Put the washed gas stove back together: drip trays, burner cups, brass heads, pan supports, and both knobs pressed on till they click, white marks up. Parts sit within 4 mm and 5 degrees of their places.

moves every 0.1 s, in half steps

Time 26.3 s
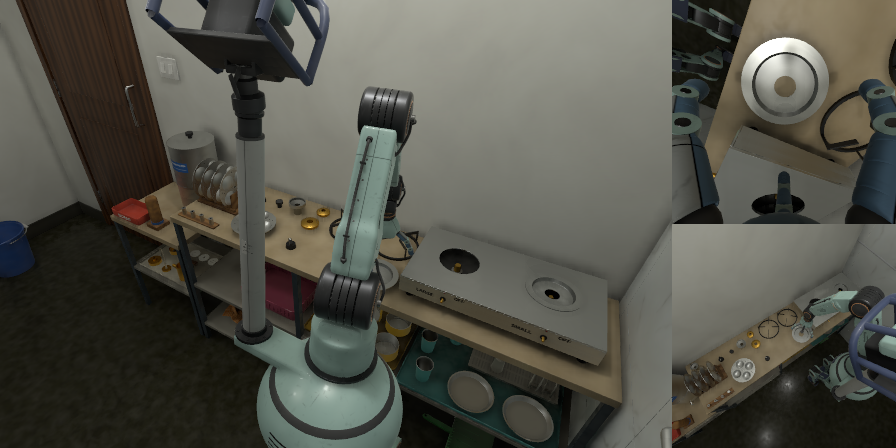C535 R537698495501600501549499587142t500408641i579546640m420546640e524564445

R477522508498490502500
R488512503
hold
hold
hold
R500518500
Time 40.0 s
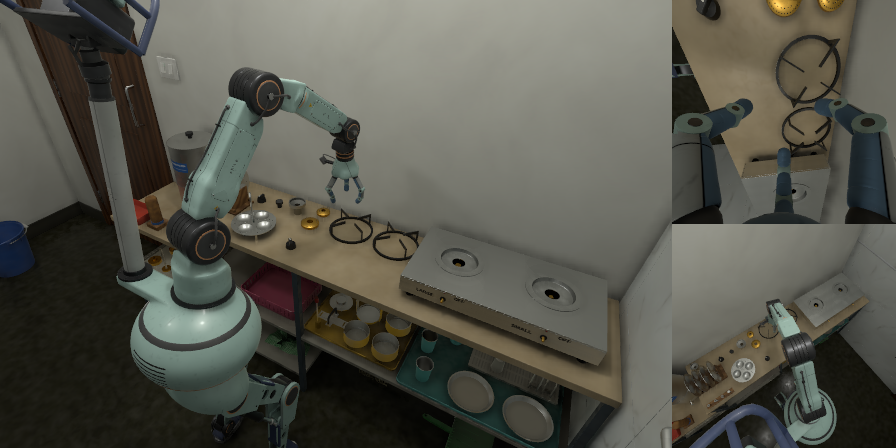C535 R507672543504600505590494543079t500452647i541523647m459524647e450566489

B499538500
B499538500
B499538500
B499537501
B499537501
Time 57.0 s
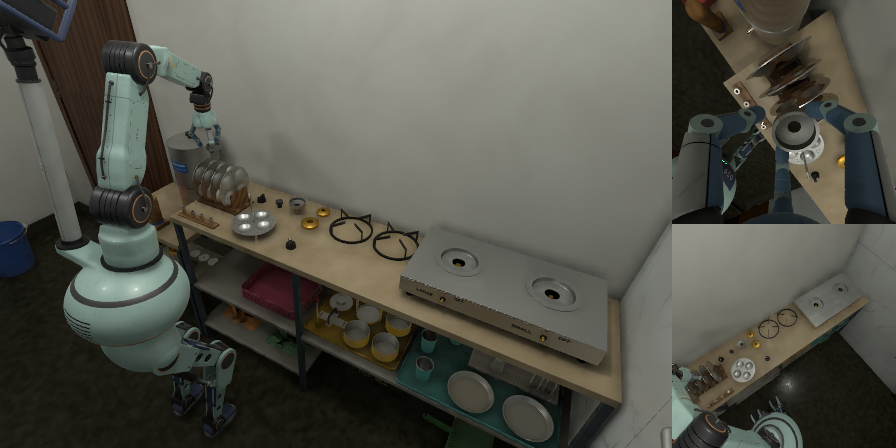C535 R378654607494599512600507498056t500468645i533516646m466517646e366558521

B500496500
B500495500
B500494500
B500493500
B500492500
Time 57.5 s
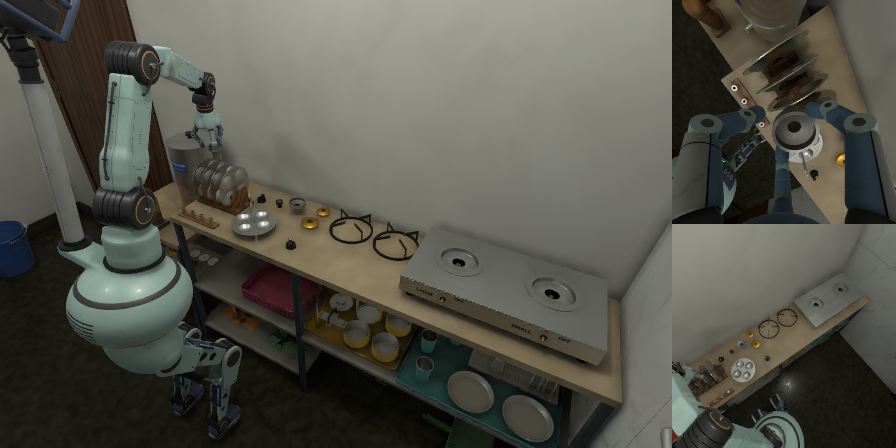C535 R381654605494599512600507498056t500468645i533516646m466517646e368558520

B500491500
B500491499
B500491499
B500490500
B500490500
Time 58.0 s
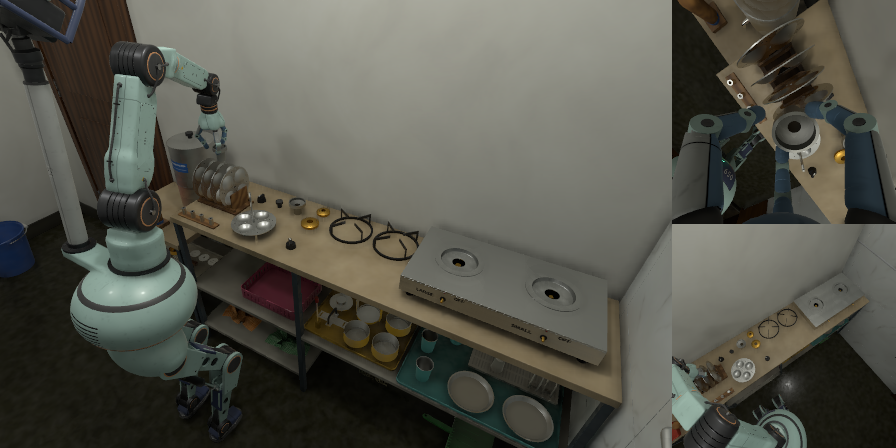C535 R386654603494599512600507498056t500468645i533516646m466517646e373558517

B500489500
B500489500
B500490500
B500490500
B500490499
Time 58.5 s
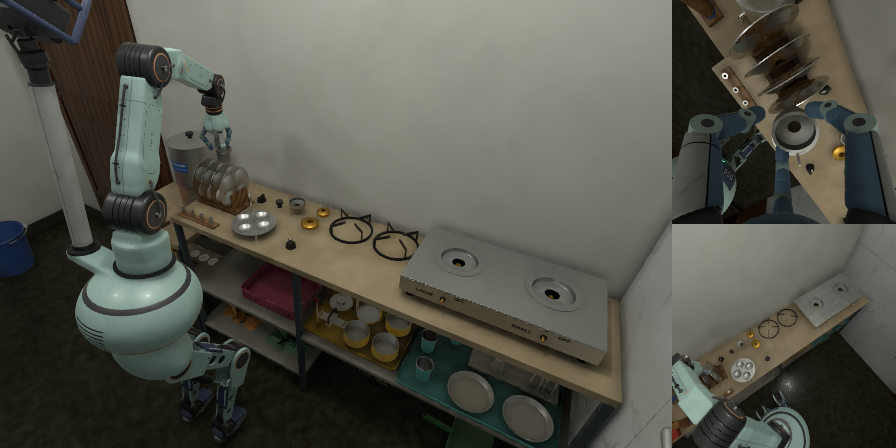C535 R391654600494599512600507498056t500468645i533516646m466517646e378558514

B500490499
B500491500
B500492500
B500493500
B500494500
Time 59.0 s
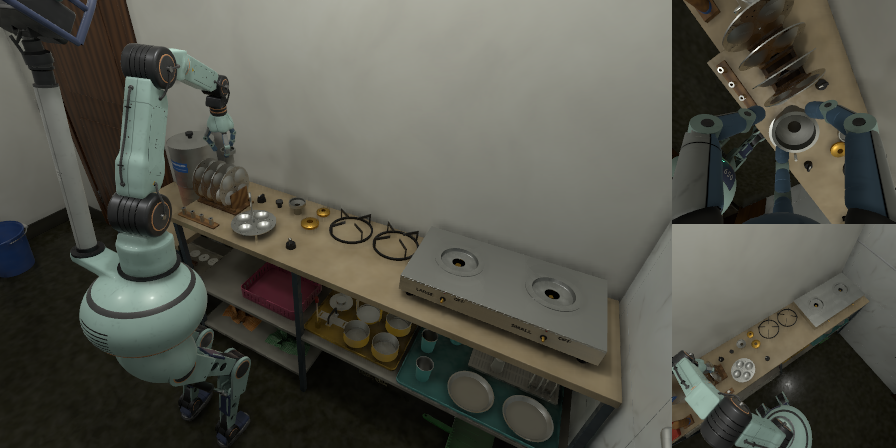C535 R395654598494599512600507498056t500468645i533516646m466517646e382558512

B500495500
B500496500
B500497500
B500498500
hold
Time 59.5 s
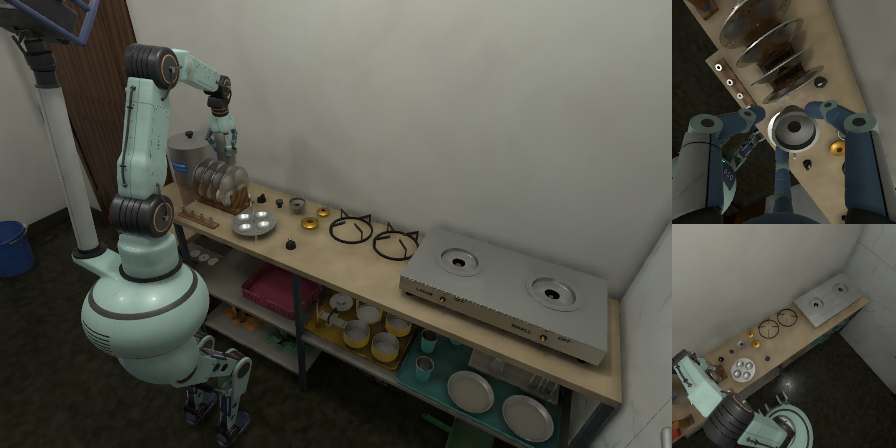C535 R396654597493599512600507498056t500468645i533516646m466517646e384558511

B500499500
B500498500
B500497500
B500496500
B500495500
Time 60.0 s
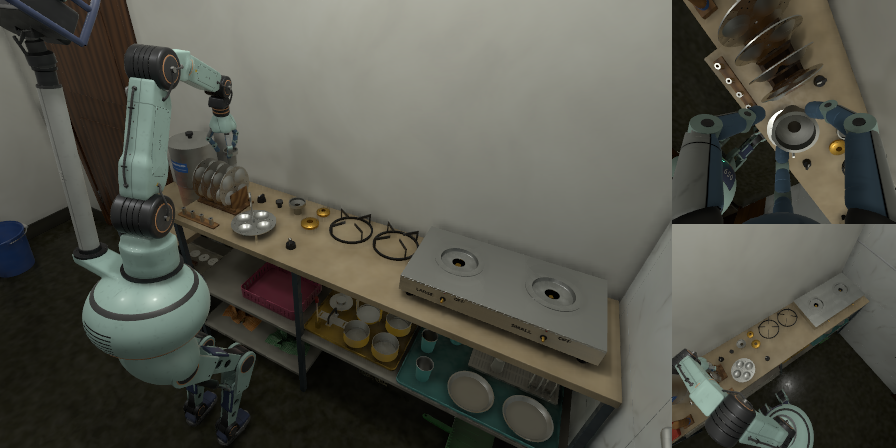C535 R397654596494599512600507498056t500468645i533516646m466517646e385558510

B499494500
B499493500
B500492499
B500492499
B500491500
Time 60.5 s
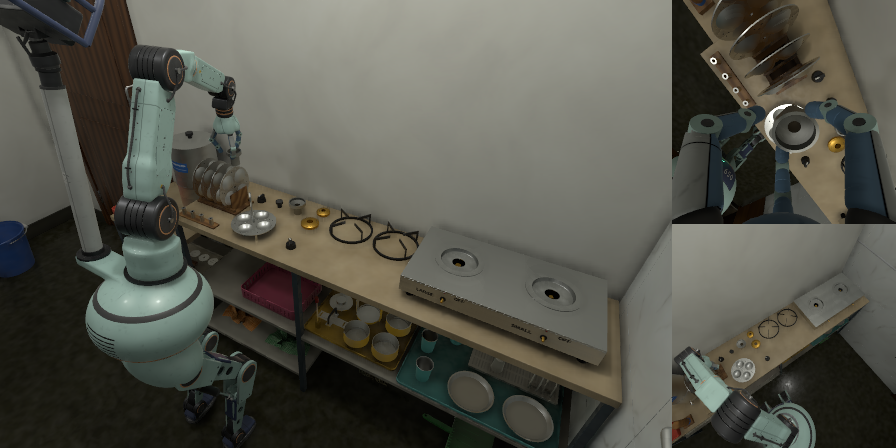C535 R401654594494599512600507498056t500468645i533516646m466517646e388558508

B500490500
B500490500
B500490500
B500490500
B500489500
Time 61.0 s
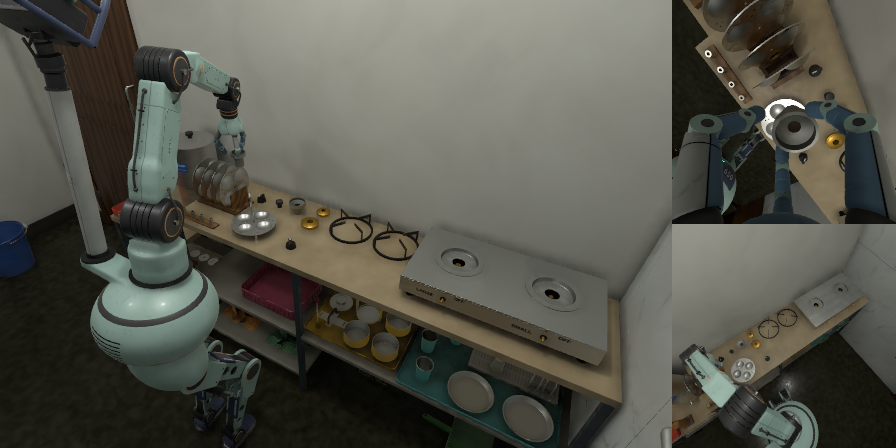C535 R406654591494599512600507498056t500468645i533516646m466517646e393558505

B500489500
B500490499
B500491499
B500491500
B500491500
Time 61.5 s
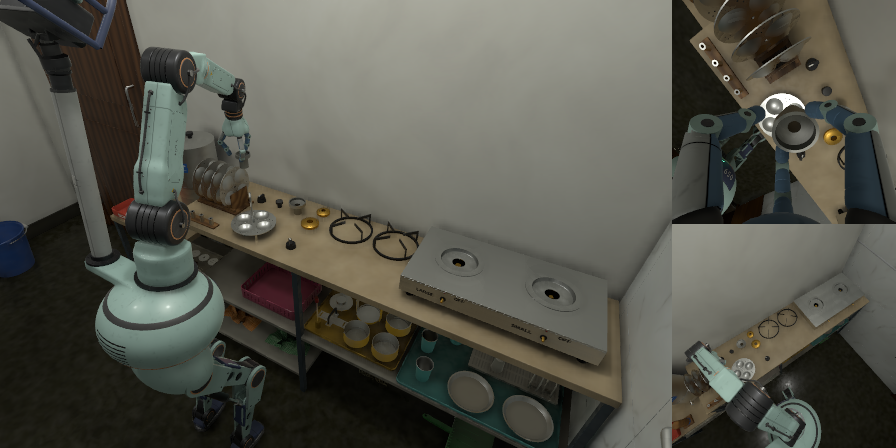C535 R411654588494599512600507498056t500468645i533516646m466517646e397558503

B500492500
B500493500
B500494500
B500495500
B500496500
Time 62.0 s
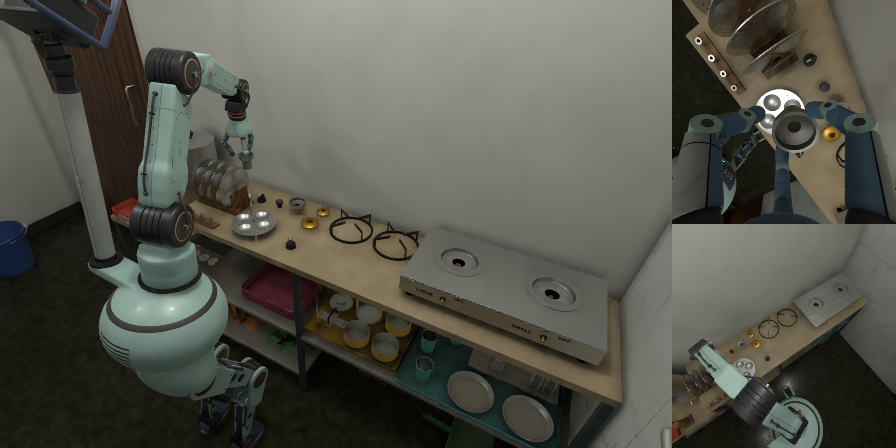C535 R414654586494599512600507498056t500468645i533516646m466517646e401558501

B500497500
hold
hold
B500499500
B500498500
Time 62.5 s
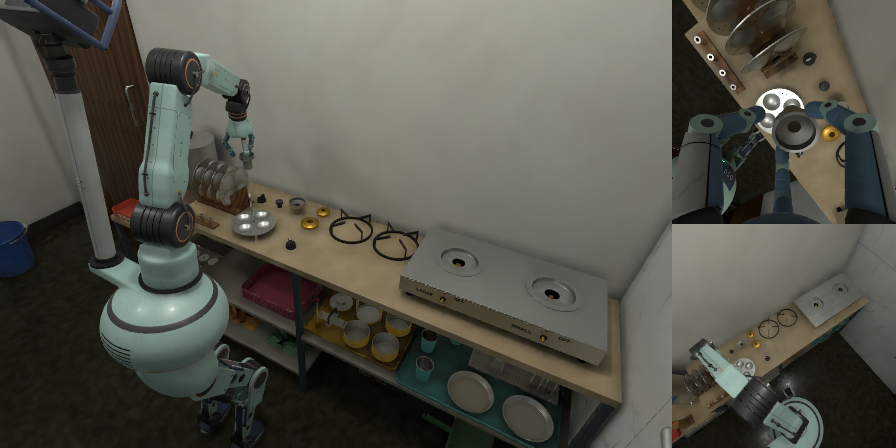C535 R414654586494599512600507498056t500468645i533516646m466517646e401558500

B500497500
B500496500
B500494500
B500493500
B500493499
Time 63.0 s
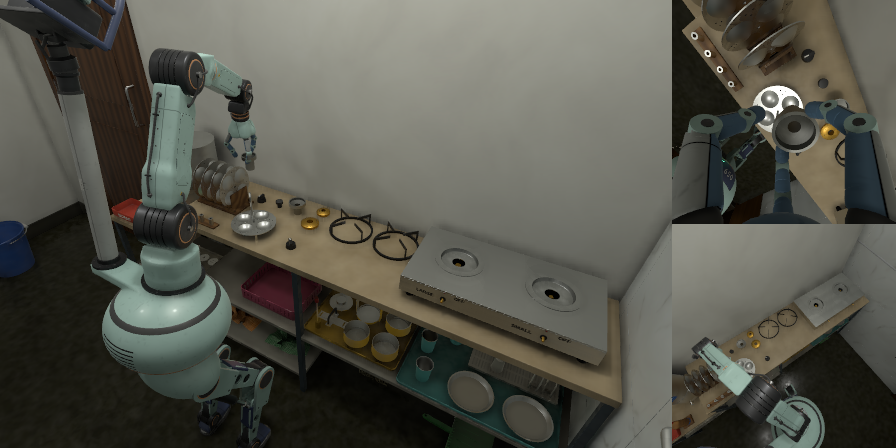C535 R417654585494599512600507498056t500468645i533516646m466517646e404558499

B500492499
B500492500
B500491500
B500490500
B500490500
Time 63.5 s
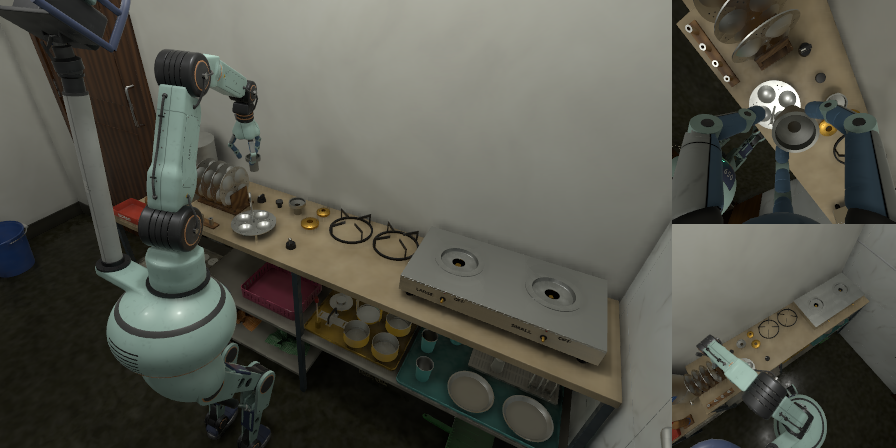C535 R421654582494599512600507498056t500468645i533516646m466517646e408558497

B500489500
B500489500
B500490500
B500490499
B500490499
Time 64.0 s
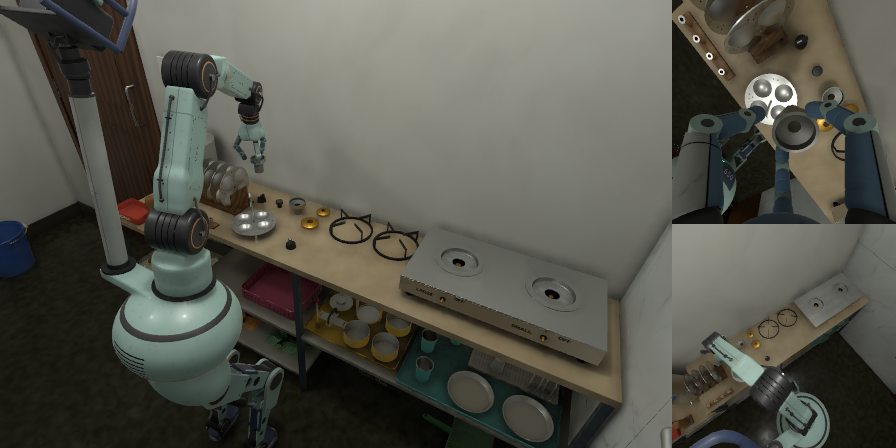C535 R426654579494599512600507497056t500468645i533516646m466517646e413558494

B500490500
B500491500
B500492500
B500493500
B500493500
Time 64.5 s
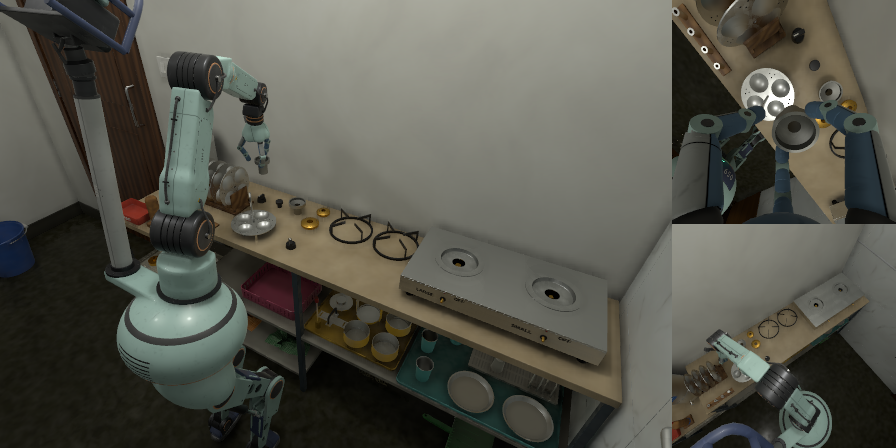C535 R430654577494599512600507497056t500468645i533516646m466517646e417558491

B500494500
B500495500
B500497500
B500498500
hold
